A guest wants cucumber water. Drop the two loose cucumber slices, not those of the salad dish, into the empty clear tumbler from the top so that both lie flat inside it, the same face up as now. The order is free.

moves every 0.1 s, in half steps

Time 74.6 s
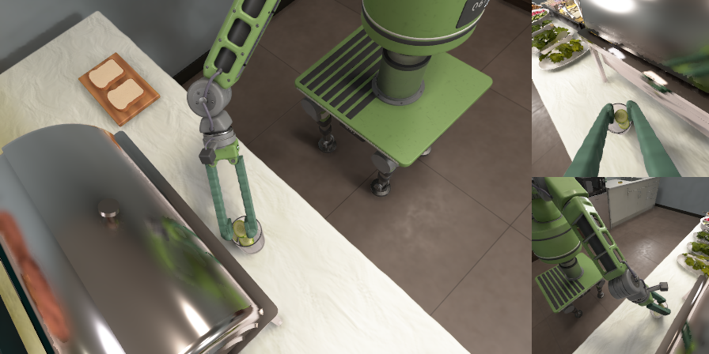C562 R453703316504578437400501494032e511584417

R499500499500500500500
hold
R500500500
hold
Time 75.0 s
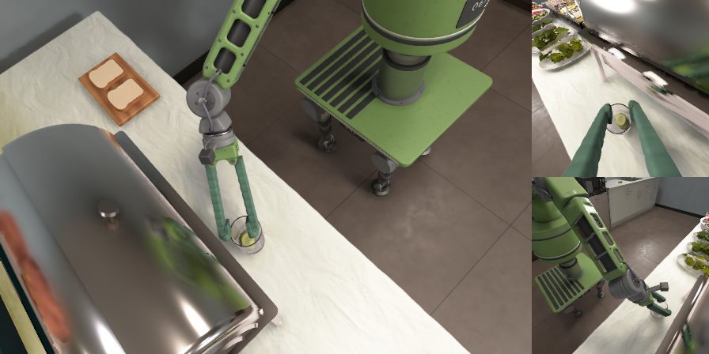C562 R453703316505578437400501494046e511584417

hold
hold
hold
hold
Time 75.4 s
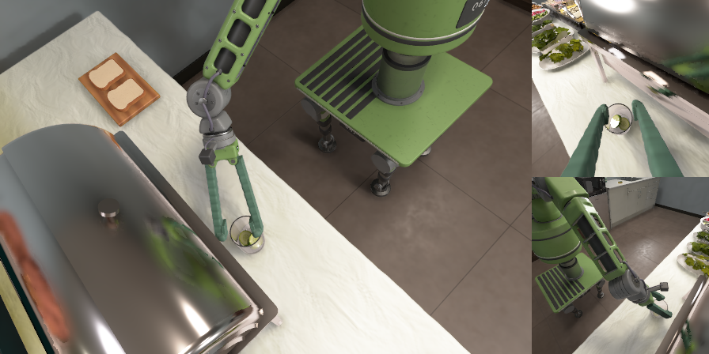C562 R453703316504578437400501494061e511584417

hold
hold
hold
hold
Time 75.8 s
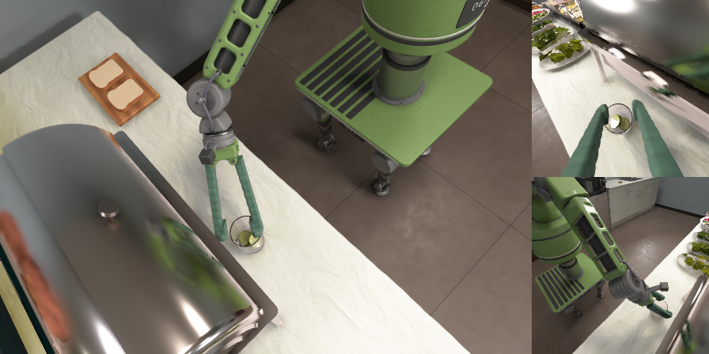C562 R453703316504578437400501494061e511584417

R500498500494500500540
R501496501489500500500
R500492503483498498500
R501490501477498498500
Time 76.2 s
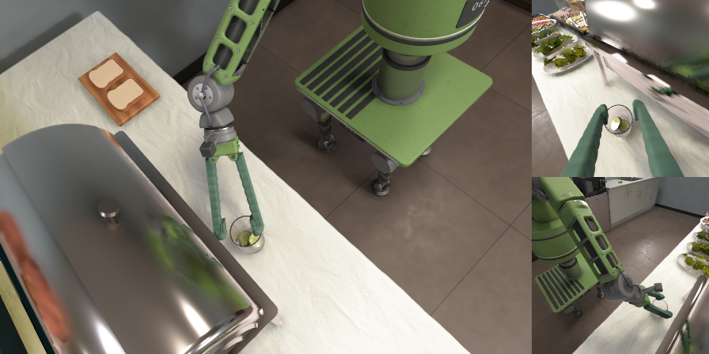C562 R453701316505571430400501493068e510583419

R504490501473498497500
R506486503469498498500
R509490502469496498500
R509498502473498497500
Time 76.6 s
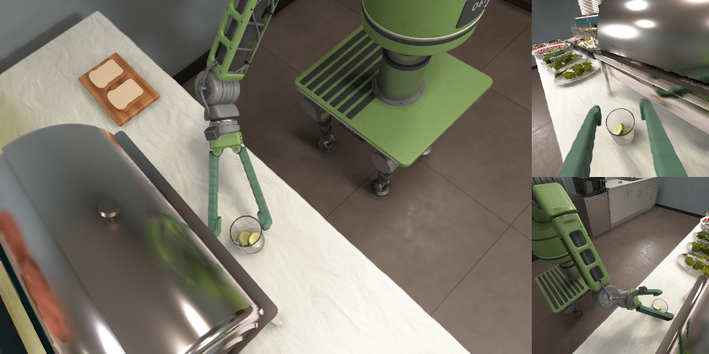C562 R454699317507555416400500491101e506586424

R507502501479498497500
R504500501484498499500
R504500501490498499500
R503500500
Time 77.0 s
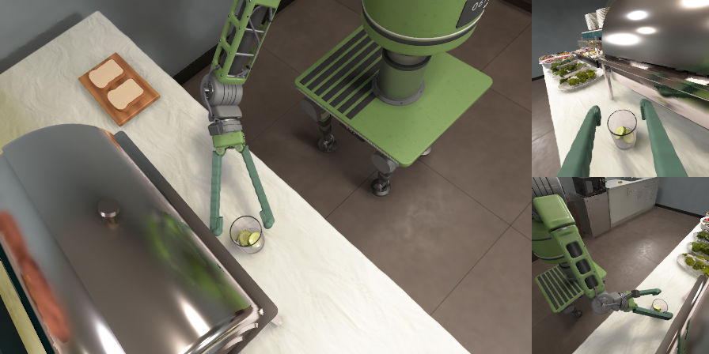C562 R455699317508546412400500490101e504591426

R501500499497500500500
hold
hold
hold
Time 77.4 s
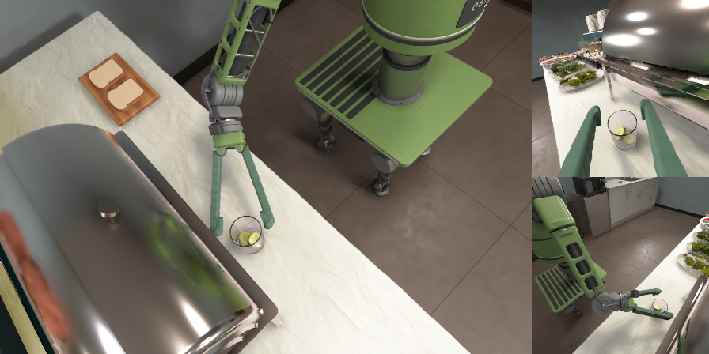C562 R455699317508545411400499491101e504592426

R500526500501500499500
R500554500
R501574499
R500574500
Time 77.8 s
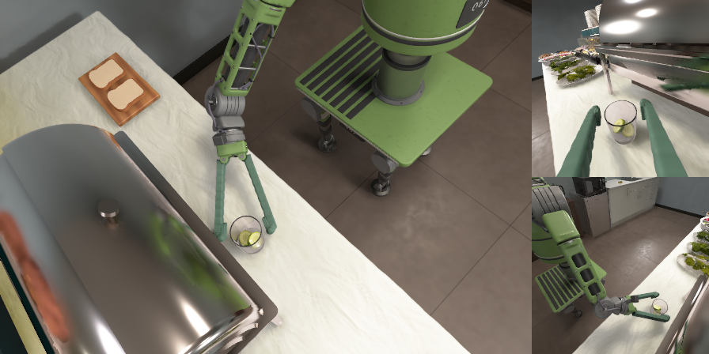C562 R455711317509546412400501490101e504601426

R500562500
R500542500
R500522500
hold
